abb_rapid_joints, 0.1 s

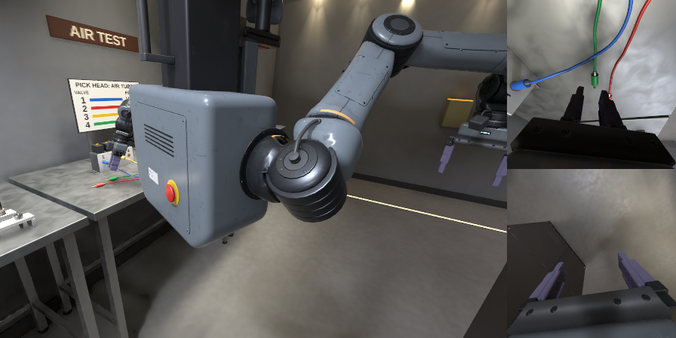R joints 133 -9 119 76 83 46 -149, 531 -408 297, 0 0 -100, 0 100 0, 94. L joints 123 45 93 98 38 27 -71, -29 743 67, -36 3 -93, -9 -100 0, 30. Torso joints 376. Base. Camera -246 -418 470, 66 67 -35, 73 -68 7
T_ROB_R: MoveAbsJ [133.3,-8.8,118.6,75.7,83.2,46.1,-148.5], vmax, fine, tool0;
T_ROB_R: g_MoveTo 94.0;
T_ROB_L: MoveAbsJ [123.3,45.0,92.9,98.4,38.3,26.9,-71.1], vmax, fine, tool0;
T_ROB_L: g_MoveTo 29.6;
Set_torso [376.3];
Set_base [0.0,0.0,0.0];

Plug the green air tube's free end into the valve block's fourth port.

T_ROB_L: MoveAbsJ [124.6,46.8,94.4,96.4,36.7,30.1,-63.6], vmax, fine, tool0;
